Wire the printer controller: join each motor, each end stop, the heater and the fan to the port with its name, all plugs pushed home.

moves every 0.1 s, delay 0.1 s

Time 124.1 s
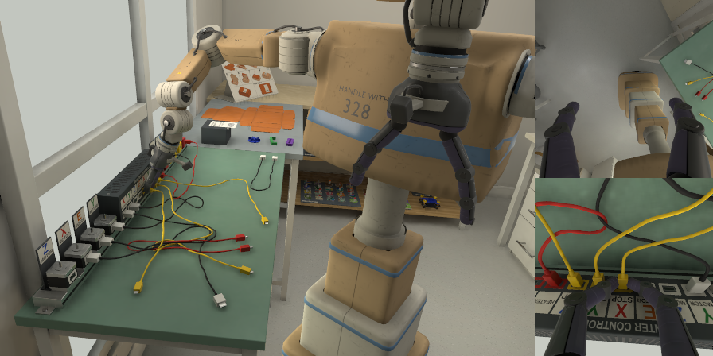C524 R421632513460591509488504401012t500484646i500513646e465532547 L550555364500600500424500565126t500575646i500426647e606476368

R504490499500498500500
R508483490500493499500t500499500
R511478480500487498500t500497500i500505500
R512479465500479498500t500497500i500506500
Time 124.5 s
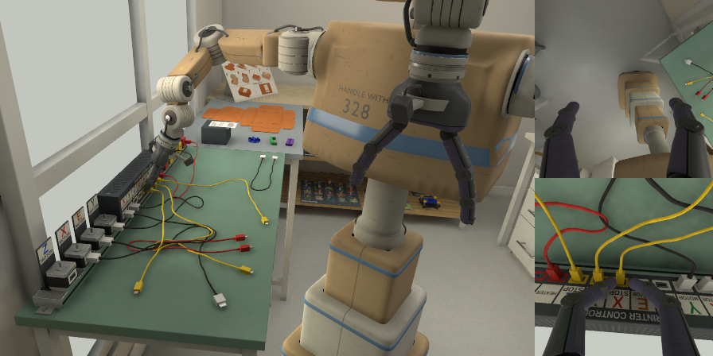C524 R424626509460592505498504400018t500481646i500516646e466532549 L550555364500600500424500565126t500575646i500426647e606476368

R512483453500473497500t500497500i500505501
R511488445500470496500i500503501
R510493443500469495500
R509496442501469495500i500501500e477497466
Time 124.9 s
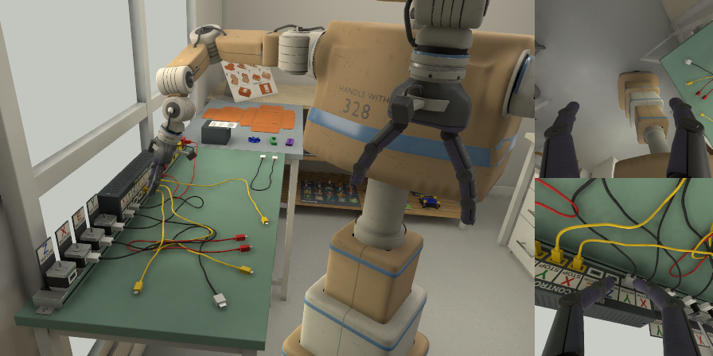C524 R429621486467594489540504408026t500478646i500521647e461531542 L550555364500600500424500565126t500575646i500426647e606476368

R509497441501469496500e477494460
R508498442502469496500
R508500442502469496500
R507502441502469496500
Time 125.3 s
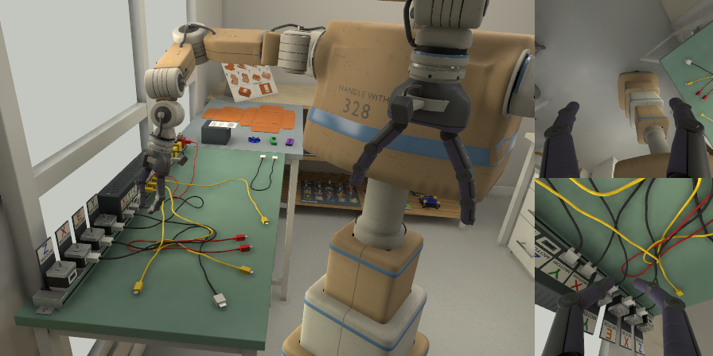C524 R433621461480596480577503436026t500478646i500521647e453529523 L550555364500600500424500565126t500575646i500426647e606476368

R507503442503469497500
R507505441503469498500
R507507442503469498500
R507510446503470499500
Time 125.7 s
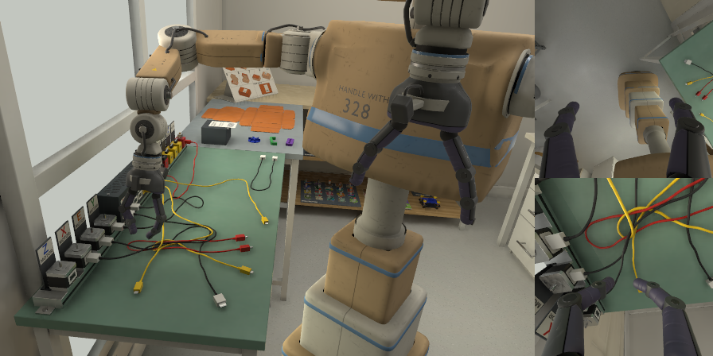C524 R437624436494598479597501477027t500478646i500521647e450530498 L550555364500600500424500565126t500575646i500426647e606476368

R507513451503472499500
R505512464503479500500
R503509479502487501500
R501504491500494501500
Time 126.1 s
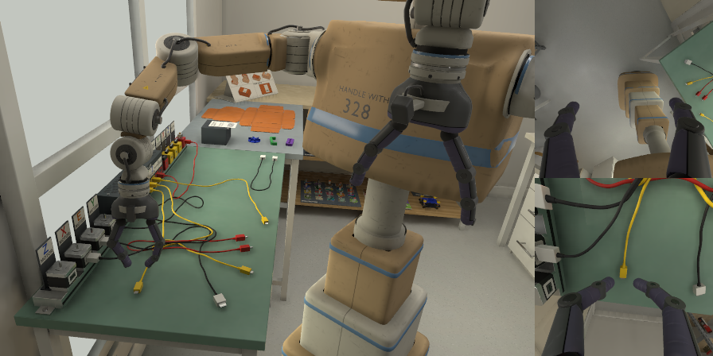C524 R440630420502599483600500509027t500478646i500521647e455534477 L550555364500600500424500565126t500575646i500426647e606475368

hold
hold
hold
hold
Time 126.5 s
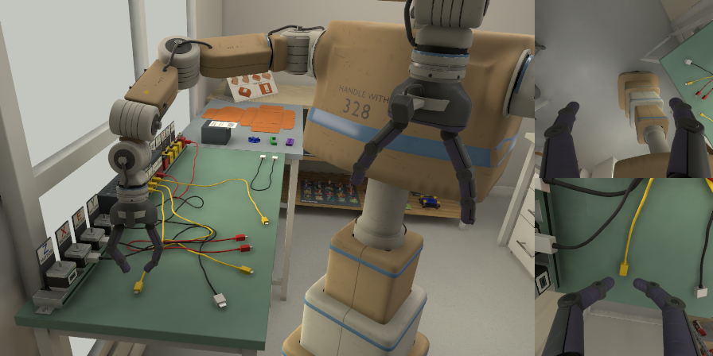C524 R439631419502598483599500511027t500478646i500521647e455534476 L550555364500600500424500565126t500575646i500426647e606475368

hold
R502498502
hold
hold
hold
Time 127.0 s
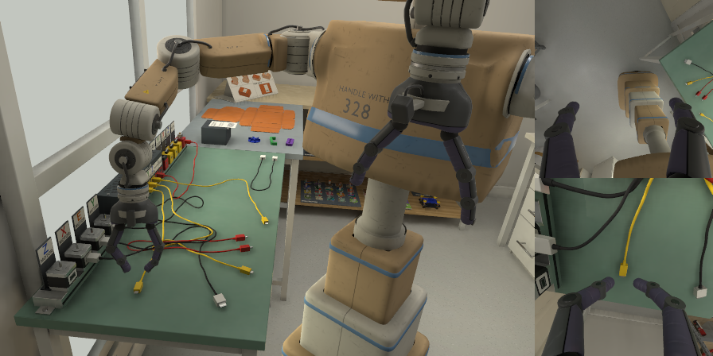C524 R440631419501598483599500511027t500478646i500521647e455534477 L550555364500600500424500565126t500575646i500426647e606475368

R501506501500503500500
R501514501500506500500
R501520500500507500500
R501522500500505500500
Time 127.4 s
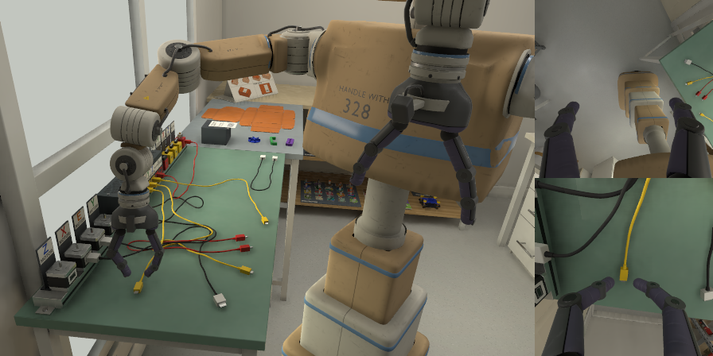C524 R439636419501598483600500504027t500478646i500521647e456538475 L550555364500600500424500565126t500575646i500426647e606475368

R502517500500503500500
R502509500
R502503501
Rt500504500i500496500
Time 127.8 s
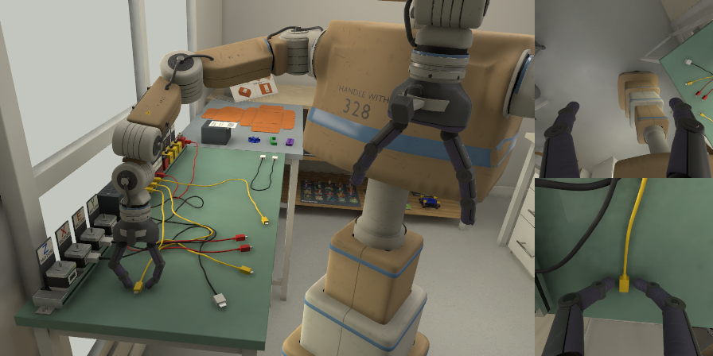C524 R439641419500598483600500501026t500478646i500521646e457542474 L550555364500600500424500565126t500575646i500426647e606475368

R501501501
hold
Rt500504500i500496500
Rt500504500i500496500
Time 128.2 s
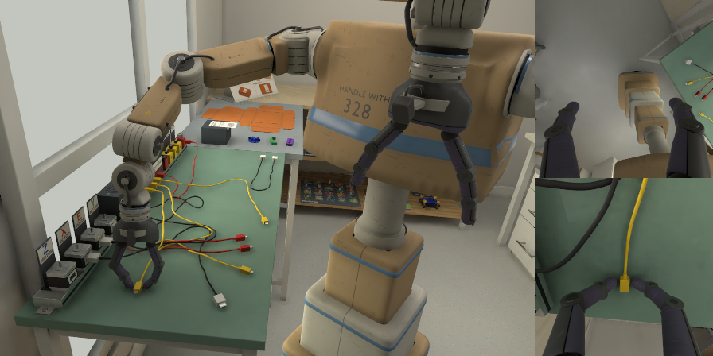C524 R439641419500598483600500501020t500482646i500518646e458542474 L550555364500600500424500565126t500575646i500426647e606476368

Rt500504500i500496500
Rt500505500i500496500
Ri500496500
Rt500505500i500496500
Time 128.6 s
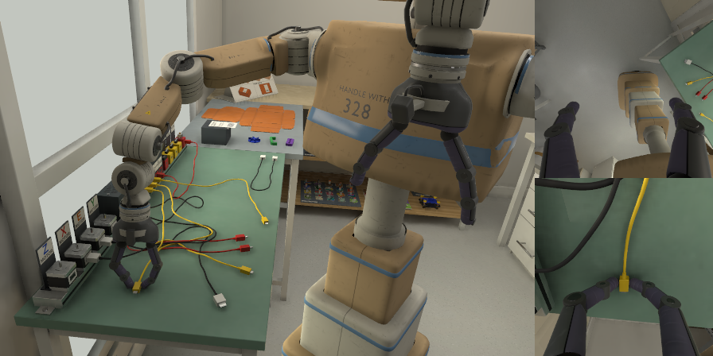C524 R439641419500598482600501501013t500485646i500514646e458542474 L550555364500600500424500565126t500575646i500426647e606476368

Rt500505500i500499500
Rt500508497i500489496
Rt500522488i500469482
Rt500534477i500454464
Rt500535475i500452459
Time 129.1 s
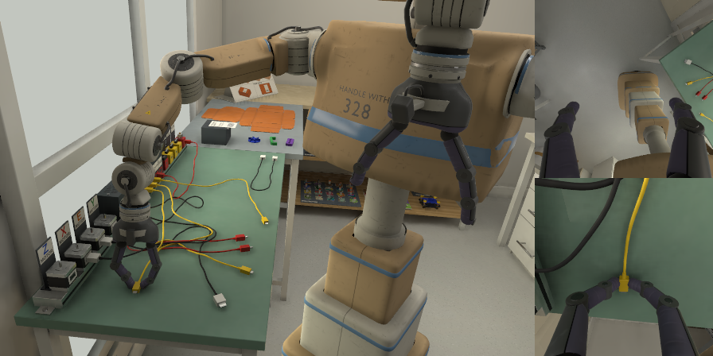C524 R439642419500598483600501501008t500488645i500512646e458542474 L550555364500600500424500565126t500575646i500426647e606476368

Ri500452460
R503495502t500534477
R503489502
R501476502499500500500t500532479i500453463e495484505
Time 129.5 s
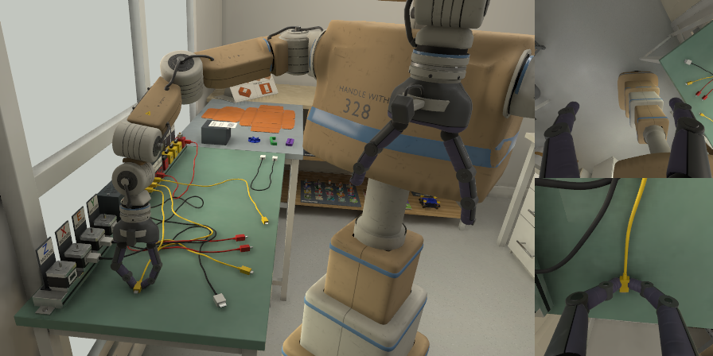C524 R439641419500598483600500501007t500489644i500512645e457541475 L550555364500600500424500565126t500575646i500426647e606476368

R501463503498500500500t500527484i500459471e493475513
R501453507496500500500t500522489i500465479e490472523
R501447511495500500500t500517492i500471485e490470530
R501448518495500500500t500521489i500466480
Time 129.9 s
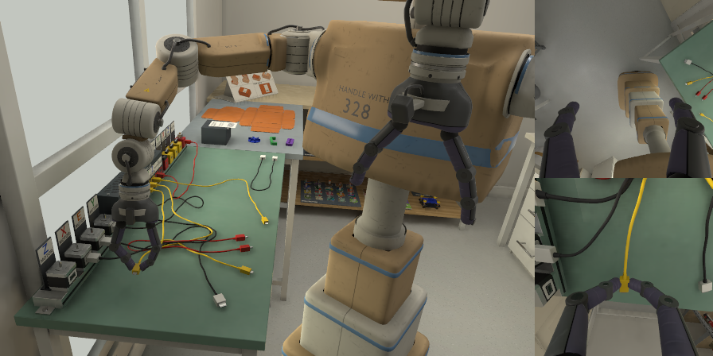C524 R439625421500598478600501501007t500488645i500512646e452529485 L550555364500600500424500565126t500575646i500426647e606476368

R500450525496500500500t500525486i500462475
R500454533496500499500t500529483i500458470
R500460539496500499500t500532479i500454464
R500467546496500499500t500534476i500452459
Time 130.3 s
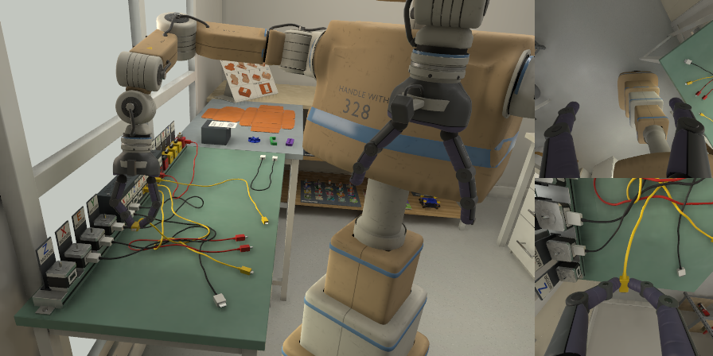C524 R438605432500596471600500501007t500488645i500512646e451520506 L550555364500600500424500565126t500575646i500426647e606476368

R500473550497501500500
R501480553497504500500t500534477
R502485555497508500500i500451459
R503490556498512500500
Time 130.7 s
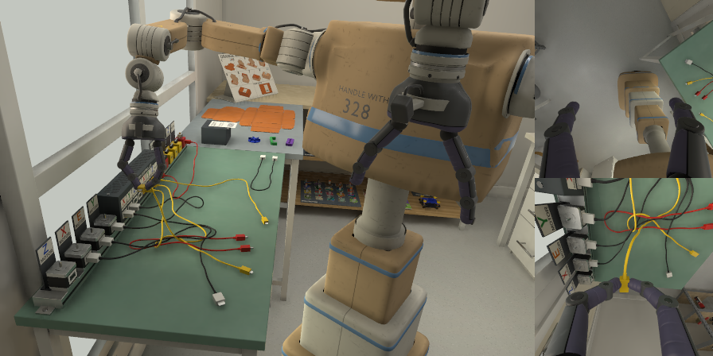C524 R437595453498594466600501496007t500489644i500512645e456522531 L550555364500600500424500565126t500575646i500426647e606476368

R504494555499516500500
R504496555499518499500
R504498556499519499500
R505501556500519500500
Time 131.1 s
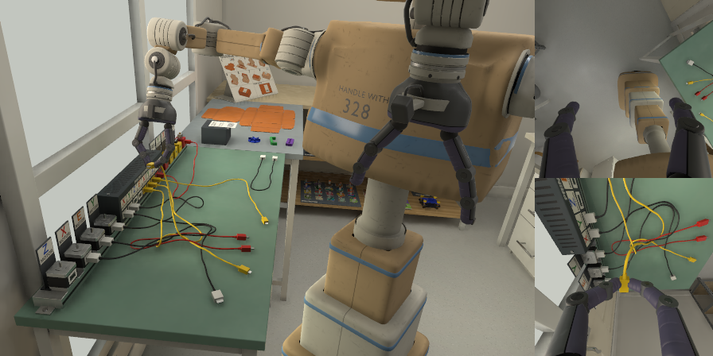C524 R437593477490593464596500473007t500489644i500512645e468531551 L550555364500600500424500565126t500575646i500426647e606476368

R505502556500519500500e538511533
R506503554501519500500e538499529
R506504554502519500500t500531479i500453462e540493526
R505505553501519499500t500528483i500456468e537486522
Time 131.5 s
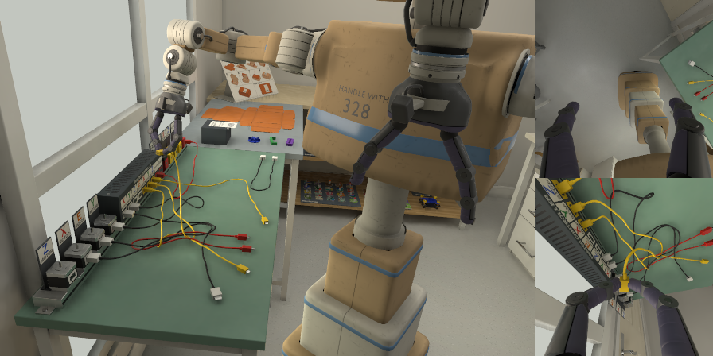C524 R437595501480593468585500447007t500489644i500512645e486533566 L550555364500600500424500565126t500575646i500426647e606476368

R505507554501519499500t500523487i500462475e537481518 Le499500500
R506508554502519499500t500518492i500469483e535477514
R507509555503520499500t500515494i500473486e531480510
R507510553502519498500t500515493
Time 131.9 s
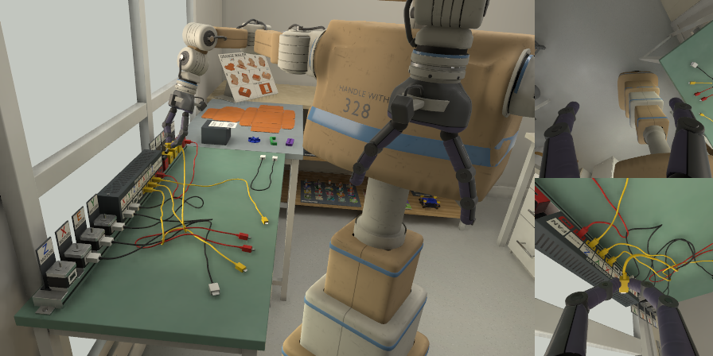C524 R438598525474594477566500425008t500488645i500512646e501525573 L550555364500600500424500565126t500575646i500426647e606476368

R507512553502519497500
R507514552502519497500
R507515551502519497500
R507518550502519496500
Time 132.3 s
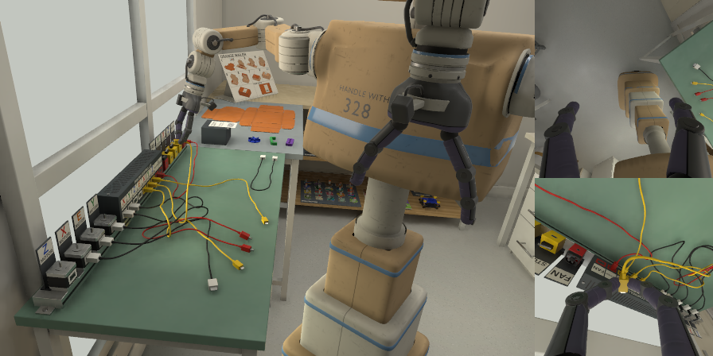C524 R440605548473595487543499409008t500487646i500512646e508524575 L550555364500600500424500565126t500575646i500426647e606476368

R506521548502519496500t500521489i500469482
R505525545502519496500t500525486i500465477e496512500
R505530542502519496500t500528483i500460472
R504535535501518495500t500531481i500456467
